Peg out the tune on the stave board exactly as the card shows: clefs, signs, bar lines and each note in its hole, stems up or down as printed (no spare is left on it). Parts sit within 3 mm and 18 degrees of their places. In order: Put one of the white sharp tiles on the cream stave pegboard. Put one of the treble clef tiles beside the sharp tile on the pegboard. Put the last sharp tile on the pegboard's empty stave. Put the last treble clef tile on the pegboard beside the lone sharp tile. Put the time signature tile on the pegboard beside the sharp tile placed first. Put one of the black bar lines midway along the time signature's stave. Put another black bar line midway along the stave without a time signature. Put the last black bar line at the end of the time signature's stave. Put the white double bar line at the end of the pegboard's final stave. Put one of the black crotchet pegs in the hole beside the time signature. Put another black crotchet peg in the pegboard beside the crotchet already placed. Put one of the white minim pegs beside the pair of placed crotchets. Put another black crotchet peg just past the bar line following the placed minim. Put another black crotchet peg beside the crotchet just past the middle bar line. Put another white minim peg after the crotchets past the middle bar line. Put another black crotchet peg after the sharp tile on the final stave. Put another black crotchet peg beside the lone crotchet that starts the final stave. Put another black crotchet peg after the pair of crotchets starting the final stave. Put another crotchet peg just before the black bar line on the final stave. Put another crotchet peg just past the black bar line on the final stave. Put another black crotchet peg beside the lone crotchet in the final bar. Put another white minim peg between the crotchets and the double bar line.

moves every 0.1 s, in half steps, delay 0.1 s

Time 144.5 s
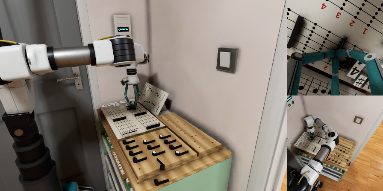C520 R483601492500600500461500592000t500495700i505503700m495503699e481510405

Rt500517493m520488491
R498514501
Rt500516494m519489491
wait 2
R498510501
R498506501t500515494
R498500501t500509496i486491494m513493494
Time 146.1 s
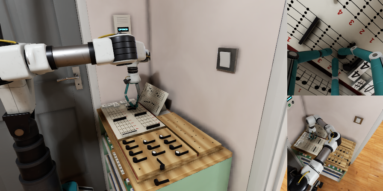C520 R486598486500600500440500580016t500486700i512507700m488507700e483508398

R547496393500380500500
R549498390498378501500
R549498390498376501500
R549498390498376501500e499502401
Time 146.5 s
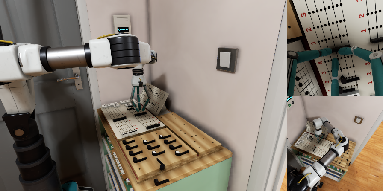C520 R495597468500600500403500525017t500485700i513507700m487507700e486508380

R549498392500376500500e495502400
R549498392500376500500e491498406
R549498390500376500500
R549496390498374501500
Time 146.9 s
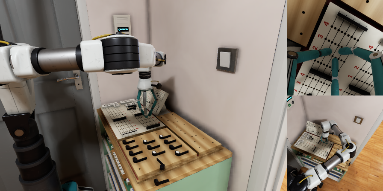C520 R504598449500600500411500455017t500485700i513507700m487507700e485508363

R549498390498374501500
R549498392500376500500
R549500392500378500500
R545502398499384498500
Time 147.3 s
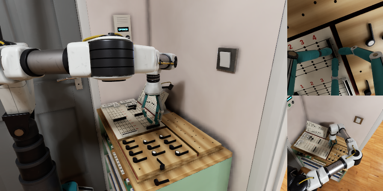C520 R512597430499600500464500407017t500485700i513508700m487507700e482509348

R542506407499394498500
R532506427500416500500
R523506450500440500500
R510504473500464500500
